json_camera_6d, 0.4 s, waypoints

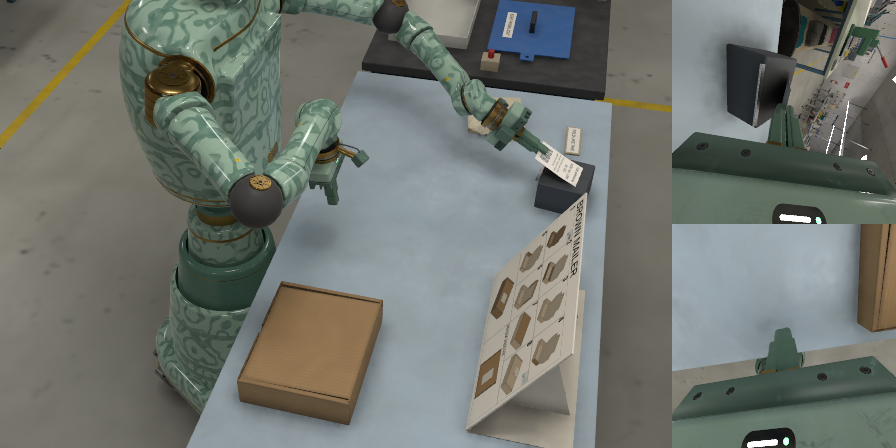R -7 -55 1873, 13 72 69, -26 69 -67, 0. L 480 -172 2066, 81 58 3, 42 -54 -73, 0. Base. Camera 1366, -1 -75 -66
{"right": {"position": [-0.007, -0.055, 1.873], "rotation": [0.957, 0.087, -0.278, -0.258, 0.693, -0.674], "gripper": 0.000}, "left": {"position": [0.480, -0.172, 2.066], "rotation": [0.406, -0.605, 0.686, 0.421, -0.542, -0.727], "gripper": 0.000}, "base": [0.000, 0.000, 0.000]}

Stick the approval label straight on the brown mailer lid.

{"right": {"position": [-0.007, -0.055, 1.873], "rotation": [0.957, 0.096, -0.273, -0.261, 0.695, -0.670], "gripper": 0.000}, "left": {"position": [0.482, -0.179, 2.059], "rotation": [0.398, -0.609, 0.686, 0.413, -0.549, -0.727], "gripper": 0.000}, "base": [0.000, 0.001, 0.000]}
